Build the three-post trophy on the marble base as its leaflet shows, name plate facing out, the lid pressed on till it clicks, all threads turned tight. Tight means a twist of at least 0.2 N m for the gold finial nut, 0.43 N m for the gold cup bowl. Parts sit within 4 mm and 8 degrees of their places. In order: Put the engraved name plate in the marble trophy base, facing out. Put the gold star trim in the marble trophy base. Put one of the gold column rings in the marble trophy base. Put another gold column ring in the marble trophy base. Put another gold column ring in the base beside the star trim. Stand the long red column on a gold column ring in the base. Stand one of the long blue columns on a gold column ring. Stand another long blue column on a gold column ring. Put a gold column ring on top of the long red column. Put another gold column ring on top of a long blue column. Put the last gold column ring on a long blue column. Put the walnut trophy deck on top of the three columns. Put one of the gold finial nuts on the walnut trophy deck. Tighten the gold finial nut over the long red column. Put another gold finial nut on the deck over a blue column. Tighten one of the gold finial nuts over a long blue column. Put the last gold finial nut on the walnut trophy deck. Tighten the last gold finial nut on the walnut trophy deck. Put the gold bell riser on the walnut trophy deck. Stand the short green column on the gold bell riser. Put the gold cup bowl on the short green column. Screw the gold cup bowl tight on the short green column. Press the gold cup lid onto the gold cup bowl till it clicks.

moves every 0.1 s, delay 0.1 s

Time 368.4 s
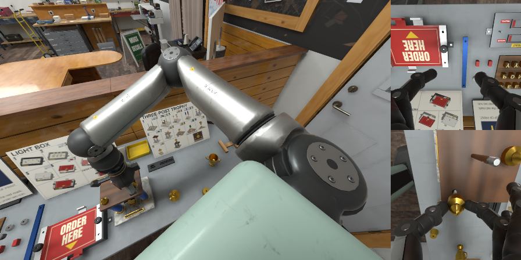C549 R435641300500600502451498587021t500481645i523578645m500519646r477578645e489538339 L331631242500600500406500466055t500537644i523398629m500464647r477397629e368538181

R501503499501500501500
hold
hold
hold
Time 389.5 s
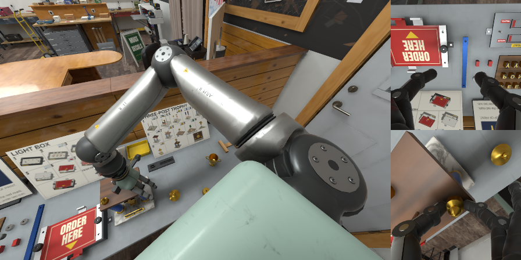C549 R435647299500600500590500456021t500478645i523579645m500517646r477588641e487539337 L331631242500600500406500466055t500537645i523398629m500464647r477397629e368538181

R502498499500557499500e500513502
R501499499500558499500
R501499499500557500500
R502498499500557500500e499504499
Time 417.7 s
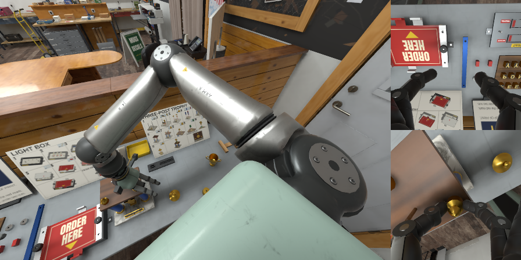C549 R435647299500600501600500490019t500479644i523594636m500516646r477595635e486535335 L331630242500600500406500466055t500537645i523398629m500464647r477397629e368538181

R502499500500509500500i500497502
R502498500500518500500
R502499499500525500500
R502499499500528501500
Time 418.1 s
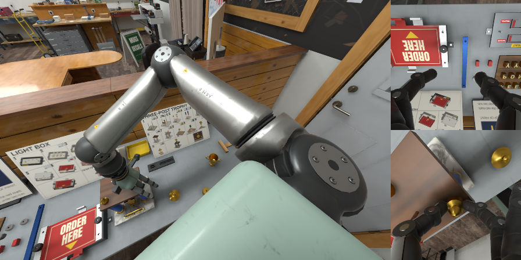C549 R435647299500600500596500471019t500480644i523586642m500516646r477584643e486537336 L331630242500600500406500466055t500537644i523398629m500464647r477397629e368538181

R502498500500524501500
R502499500500517500500
R502499500500511500500
R502499500500510500500
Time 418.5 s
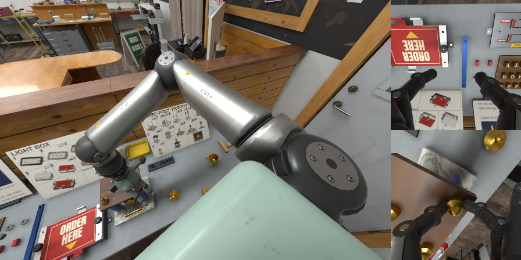C549 R435647299500600500583500444019t500479644i523586642m500516646r477583643e487540337 L331630242500600500406500466055t500537644i523398629m500464647r477397629e368538181

R502499500500497500500
R500499498
hold
hold
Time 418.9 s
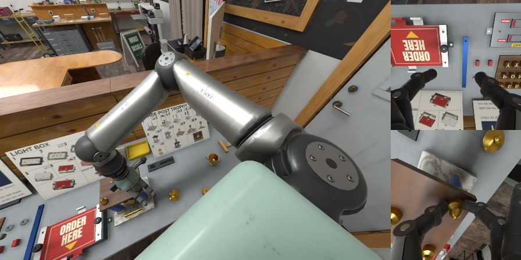C549 R435647300500600501583500444018t500481644i523587642m500516646r477583643e487540337 L331630242500600500406500466055t500537644i523398629m500464647r477397629e368538181

hold
R501499499500500500500
hold
R501499499
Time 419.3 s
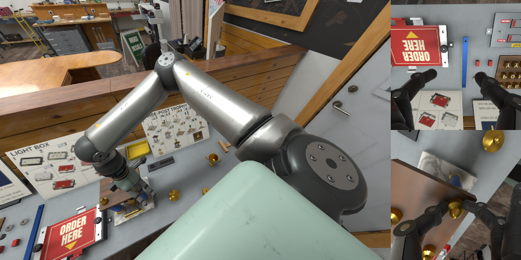C549 R436647300501600501582500443018t500481644i523587642m500516646r477583643e487540337 L331630242500600500406500466055t500537645i523398629m500464647r477397629e368538181

hold
Rt500520491i500501499m500469484r500504498
Rt500505499i500501500m500492498r500501499
Rt500499500m500500501r500499500
Ri500501499m500501500r500499501
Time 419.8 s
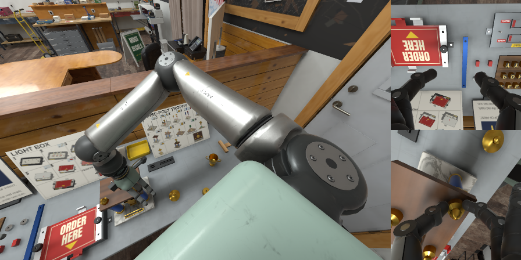C549 R436647300501600501582500443019t500481644i523585642m500517646r477585643e487540337 L331630242500600500406500466055t500537644i523398629m500464647r477397629e368538181

Rt500499499r500497502
Ri500499501m500500499
Rt500497500i500501499m500503499r500503498
Rt500492500i500509494m500508499r500510493
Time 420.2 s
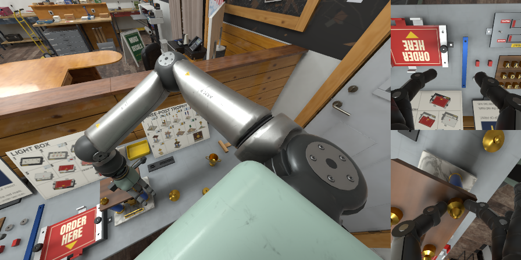C549 R435647300501600501583500444024t500478644i523587641m500519647r477582644e487540337 L331630242500600500406500466055t500537644i523398629m500464647r477397629e368538181

Rt500486500i500511492m500513499r500512492
Rt500486500i500510493m500513500r500514490
Rt500487501i500505496m500512501r500511491
Rt500488501i500504496m500511501r500509493
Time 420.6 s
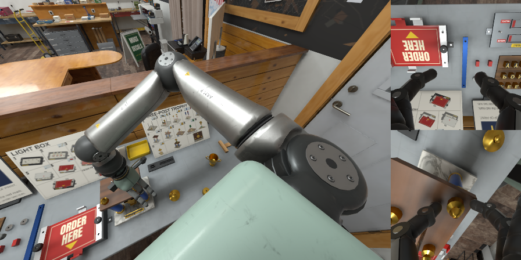C549 R435647300501600501583500444045t500468644i523595636m500530646r477593637e487540337 L331630242500600500406500466055t500537645i523398629m500464647r477397629e368538181

Rt500491500i500505495m500509500
Ri500506495m500506500r500503497
Ri500505496r500501499
Rt500499500
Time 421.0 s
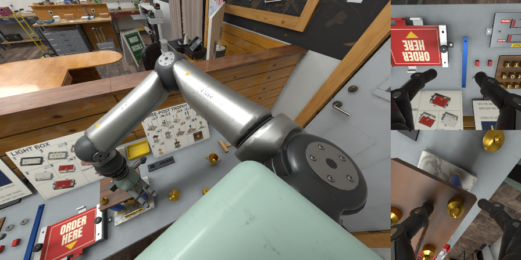C549 R435647300501600501583500444067t500457645i523600631m500541647r477602630e487540337 L331630242500600500406500466055t500537645i523398629m500464647r477397629e368538181

hold
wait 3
R501496499
R501485498500499501500
R501477498
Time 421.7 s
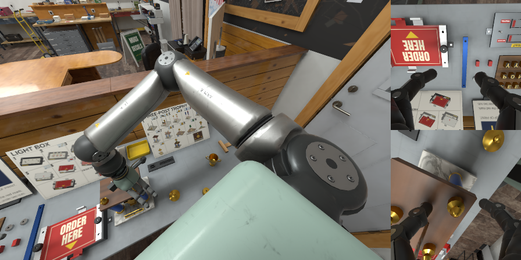C549 R435645300501600501583500444069t500456645i523602629m500542647r477603629e487539337 L331630242500600500406500466055t500537645i523398629m500464647r477397629e368538181

R502478499
R507485501
R519495507
R531503514
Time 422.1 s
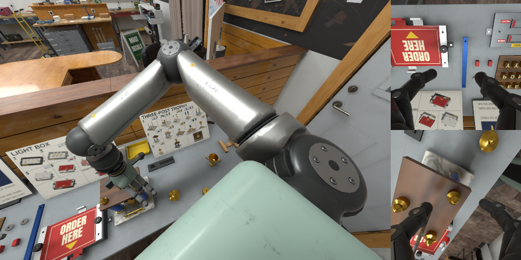C549 R439638301500600501583501445069t500456645i523603629m500542647r477603629e491534340 L331630242500600500406500466055t500537645i523398629m500464647r477397629e368538182

R546510518
R556515517e537506524
R559519514500498500500e538508522
R558521511500496500500e537512519
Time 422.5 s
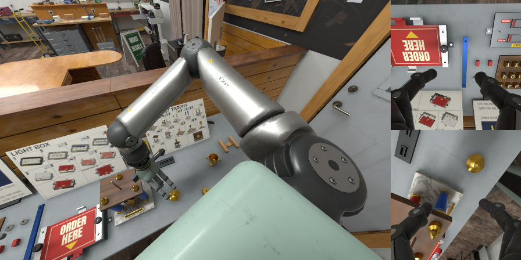C549 R460644307500600501584501446069t500456645i523603629m500542647r477603629e507536350 L331630242500600500406500466055t500537645i523398629m500464647r477397629e368538181

R556524507500496500500e536515517
R557527505500495500500
R556528502499495500500
R555529500499495500500e546536512 Le499500505
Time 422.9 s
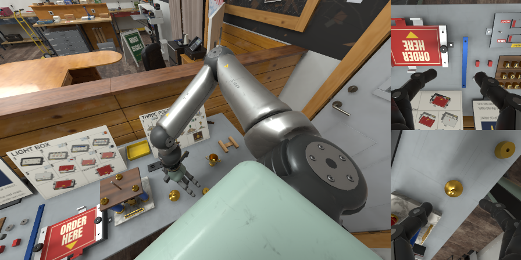C549 R481654310499600500587501451069t500456645i523603629m500542647r477603629e520542355 L331631242501600500406501466055t500537645i523398629m500464647r477397629e367538181

R555533497500495500500e555549509
R553535495500495500500e560553502
R548536494500495500500e557546495
R541534493500496500500e551537490
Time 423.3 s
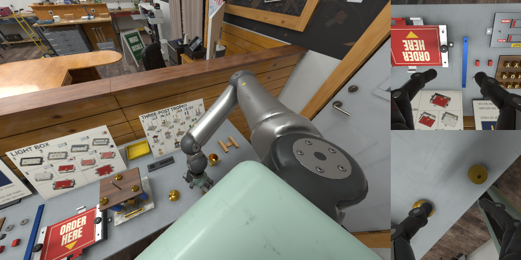C549 R506671307499600499591500459069t500456645i523603629m500542647r477603629e549566358 L331630242500600500406500466055t500537644i523398629m500464647r477397629e367538181

R528528494501498500500e535526491
R516520496501499500500
R506510499
hold
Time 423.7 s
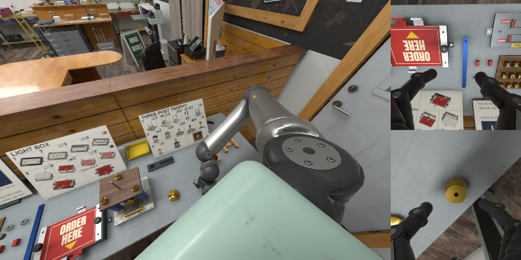C549 R514680306500600500592500461069t500456645i523603629m500542647r477603629e559574355 L330630242500600500406500466055t500537644i523398629m500464647r477397629e367538182

hold
hold
hold
R502500499
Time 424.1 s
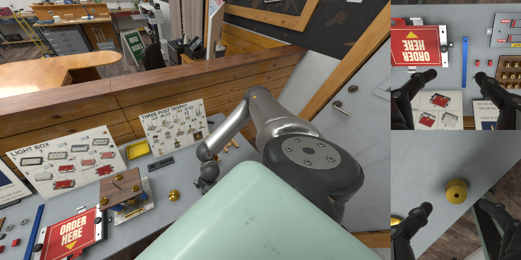C549 R514680306500600500592500461069t500456645i523603629m500542647r477603629e559574355 L331630242500600500406500466055t500537644i523398629m500464647r477397629e367538182

R501500498
hold
hold
R502510501t500501500m500499500
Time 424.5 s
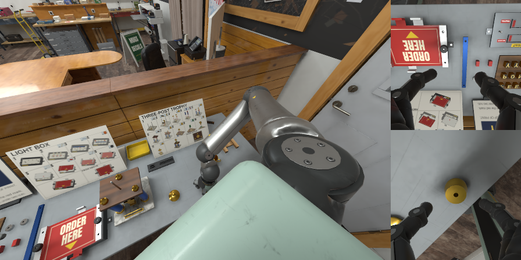C549 R514680306500600500592500461069t500456645i523603629m500542647r477603629e559574355 L331630242500600500406500466055t500537644i523398629m500464647r477397629e367538182

R503521502t500504500m500496500
R503525502t500505500m500495500
R502522501t500505500m500495500
R501513500t500505500m500495500
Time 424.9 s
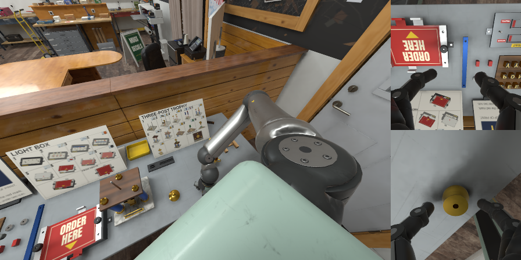C549 R515690306500600500592500461061t500459645i523603629m500538647r477603629e559579353 L331630242500600500406500466055t500537644i523398629m500464647r477397629e367538182

Rt500505500m500495500
Rt500505500m500495500
Rt500505500m500495500
Rt500505500m500495500
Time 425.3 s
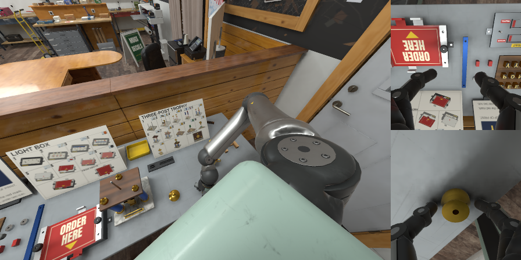C549 R515691307500600500592500461051t500465645i523603629m500533647r477603629e559579353 L331630242500600500406500466055t500537645i523398629m500464647r477397629e367538182

Rt500505500m500495500
Rt500505500m500495500
Rt500505500m500495500
Rt500505500m500495500
Rt500505500m500495500
Rt500502499m500496499
Rt500507498i500497503m500488497r500496504
Rt500511497i500494505m500481494r500494505
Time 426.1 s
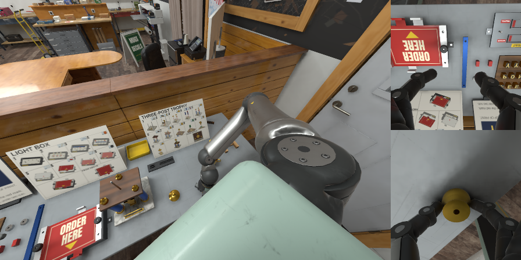C549 R515691307500600500592500461040t500471645i523603629m500528647r477603629e559579353 L331630242500600500406500466055t500537644i523398629m500464647r477397629e367538182

Rt500513497i500494505m500480494r500494505
Rt500514496i500494505m500480494r500494505
Ri500494505r500494505
R501497499i500494505r500493505
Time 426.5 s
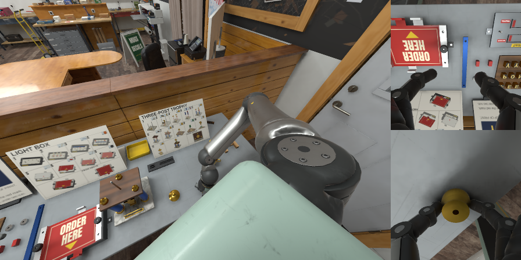C549 R515691307500600500592500461037t500472645i523596635m500527646r477596635e560579353 L331630242500600500406500466055t500537645i523398629m500464647r477397629e367538182

R500486499500498500500i500494504r500494504
R497474499500496500500
R488463498500491500500i500497502r500495503e483480510
R476456495499484500500i500495503r500495503
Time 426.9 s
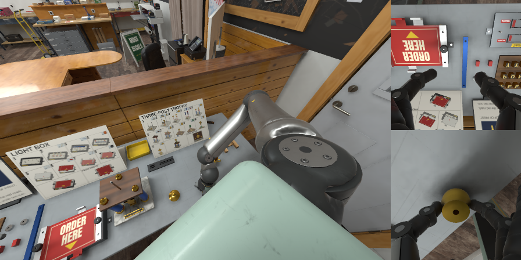C549 R514685306500600500593500464037t500472645i523590639m500527646r477589639e559576354 L331630242500600500406500466055t500537644i523398629m500464647r477397629e367538182

R464454493500479500500
R457456492500476500500i500497502r500496502
R452458492500473500500i500498501
R449459492500471500500e436459496
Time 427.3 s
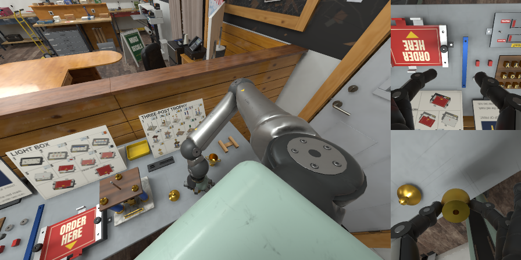C549 R497664303499600499600501498037t500472645i523586642m500527646r477584643e535563358 L331630242500600500406500466055t500537644i523398629m500464647r477397629e367538182

R449461492500470500500i500499500r500497501e439452492
R449464493500469500500i500499501
R448465493500469500500i500498501r500497501e458464484
R449466494500470501500r500497501e463459481
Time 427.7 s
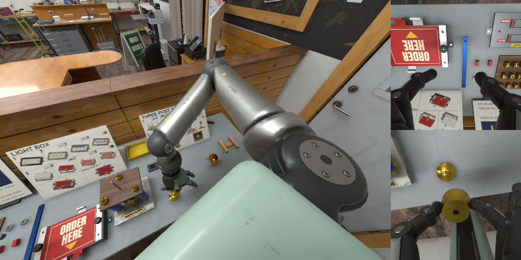C549 R474647301500600500590500543037t500472645i523584643m500527646r477580644e511545353 L331631242500600500406500466055t500537645i523398629m500464647r477397629e368538182

R447466496499470501500i500501499e467461478
R447467496499471501500i500500499e470472477
R445467496500472501500i500499500
R445469496500474501500i500497501
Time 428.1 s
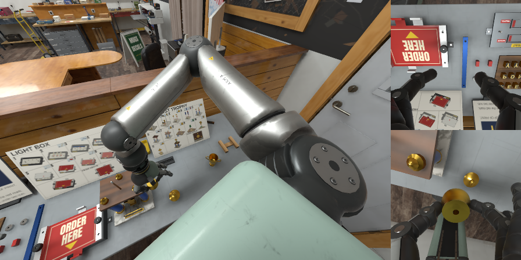C549 R450632299500600499562501578037t500472645i523583643m500527646r477578645e497530343 L331630242500600500406500466055t500537644i523398629m500464647r477397629e368538181

R448472497500477501500i500495502
R453475498500481501500
R466483499500487501500
R478490500500492501500
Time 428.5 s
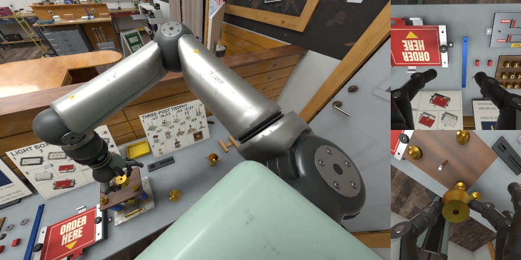C549 R430622298500600499536501593037t500472645i523578645m500527646r477578645e489524334 L331630242500600500406500466055t500537645i523398629m500464647r477397629e368538182

R491496500500496501500
hold
hold
hold
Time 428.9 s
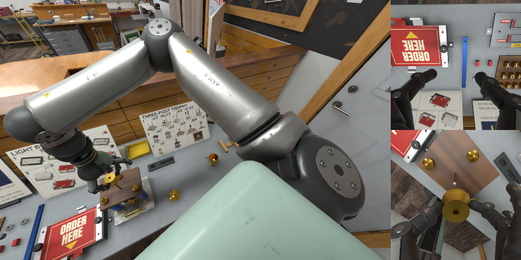C549 R423619298500600499529501596037t500472645i523578645m500527646r477578645e486523330 L331630242500600500406500466055t500537645i523398629m500464647r477397629e368538182

hold
hold
R494502501
R488506502
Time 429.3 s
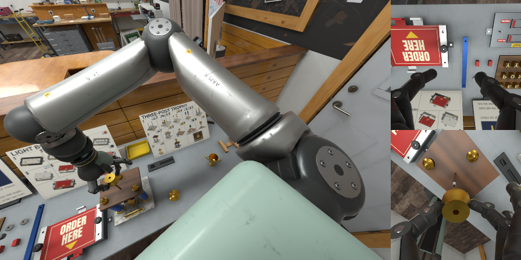C549 R423619298499600499529501596037t500472645i523578645m500527646r477578645e485523330 L331630242500600500406500466055t500537645i523398629m500464647r477397629e368538182

R490508502
R496509500501499501500
R500505500
R502501500
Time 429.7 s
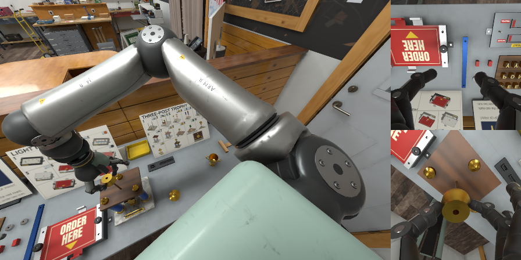C549 R419623298499600500528500596037t500472645i523578645m500527646r477578645e482526328 L331631242500600500406500466055t500537645i523398629m500464647r477397629e368538182

hold
hold
hold
hold
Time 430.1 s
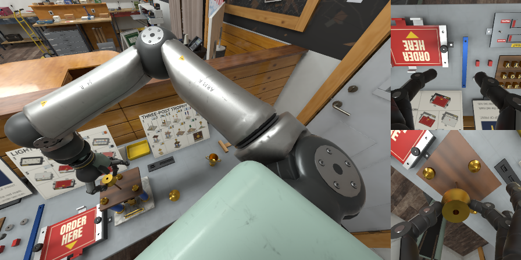C549 R418624299499600500528500596037t500472645i523578645m500527646r477578645e482526328 L331630242500600500406500466055t500537645i523398629m500464647r477397629e368538181

hold
R502499500500501499500
R502501500
R502503500
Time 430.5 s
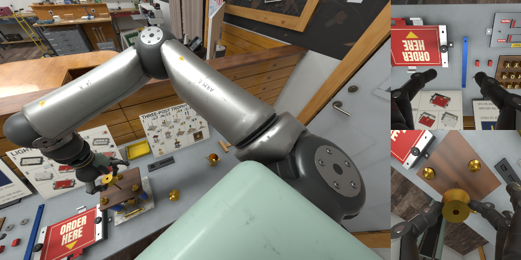C549 R419624299500600500529500596037t500472645i523578645m500527646r477578645e482526328 L331630242500600500406500466055t500537645i523398629m500464647r477397629e368538182

R502503499
R501503499
R501504500
R502504500
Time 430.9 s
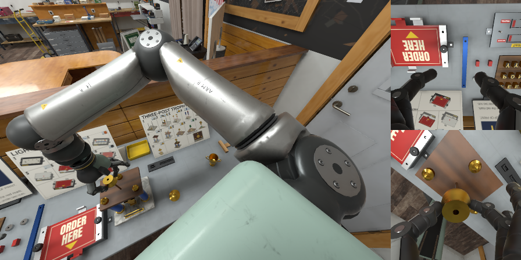C549 R418626298500600500529500596037t500472645i523578645m500527646r477578645e481527328 L331630242500600500406500466055t500537644i523398629m500464647r477397629e368538182

R502504500
R502504500
R502504500
R502504500
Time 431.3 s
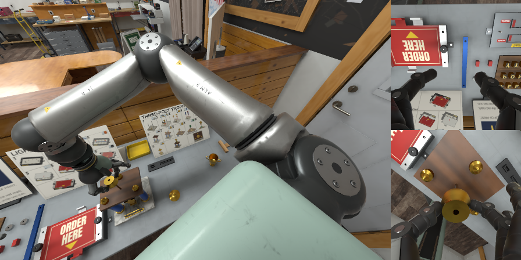C549 R418628299500600500529500596037t500472645i523578645m500527646r477578645e481528328 L331630242500600500406500466055t500537644i523398629m500464647r477397629e368538182

R502502500
R502500500
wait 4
R503499500
hold
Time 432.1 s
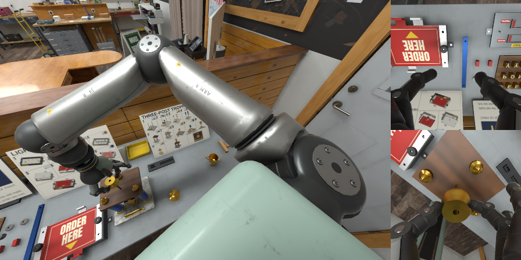C549 R418629299500600500529500596037t500472645i523578645m500527646r477578645e481529328 L331630242500600500406500466055t500537644i523398629m500464647r477397629e368538181

hold
hold
R502510500
R502521500
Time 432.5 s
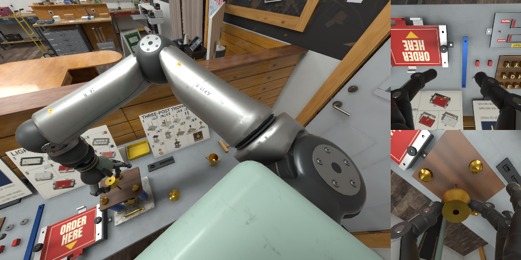C549 R419629299500600500529500596037t500472645i523578645m500527646r477578645e481529328 L331630242500600500406500466055t500537644i523398629m500464647r477397629e368538182

R501528499
R501531500
R502528500
R502522499500500501500
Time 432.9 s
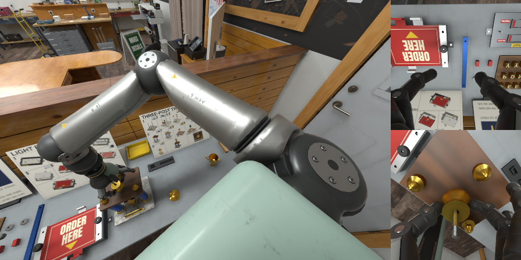C549 R419642299500600500529500596037t500472645i523578645m500527646r477578645e478536328 L331630242500600500406500466055t500537645i523398629m500464647r477397629e368538182

R502511499
R502503500
R502499500
hold
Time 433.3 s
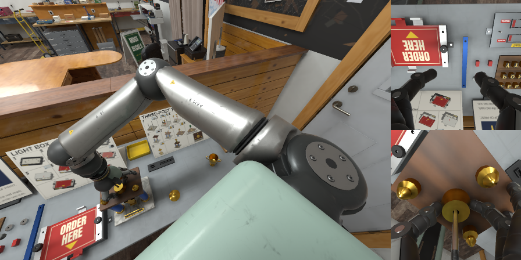C549 R419647299500600500529500596037t500472645i523578645m500527646r477578645e478540328 L331630242500600500406500466055t500537645i523398629m500464647r477397629e368538181

Rt500510497m500485496
Rt500503499m500495499
Rt500499500m500501500
hold
Rt500499500i500502499m500501500r500502499
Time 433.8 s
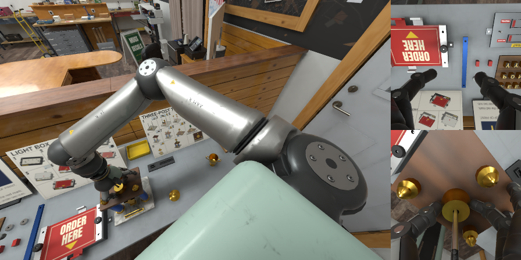C549 R419647299499600500529500596040t500471645i523578645m500528646r477578645e478540328 L331630242500600500406500466055t500537644i523398629m500464647r477397629e368538182

Rt500498500m500502500
Rt500496500m500504500
Rt500492500i500509495m500507500r500509495
Rt500492500i500513493m500507500r500513493
Ri500518489r500514492
Ri500514491r500514491
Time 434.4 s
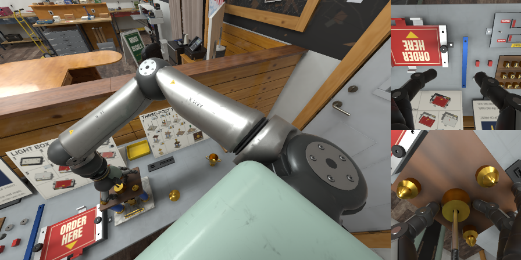C549 R419647299499600500529500596053t500464645i523588640m500535646r477588639e478540328 L331630242500600500406500466055t500537644i523398629m500464647r477397629e368538182

Ri500511492r500510492
Rr500508494
Ri500504497
R502498500r500503498
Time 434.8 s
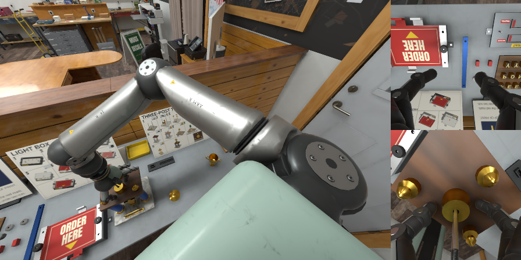C549 R419647299499600500529500596057t500462645i523601631m500536646r477601630e478540328 L331630242500600500406500466055t500537645i523398629m500464647r477397629e368538182

R502489500
R502480500
R502478500
R503481500
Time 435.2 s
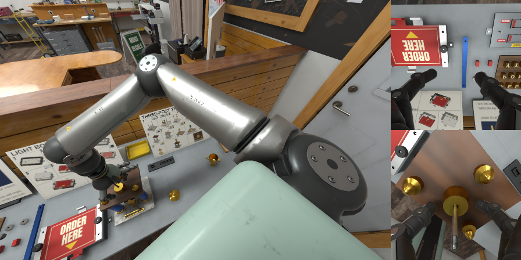C549 R419642299499600500529500596057t500462645i523602630m500536646r477602629e479537328 L331630242500600500406500466055t500537644i523398629m500464647r477397629e368538181

R506482502i500501499
R507483503
R505489502
hold
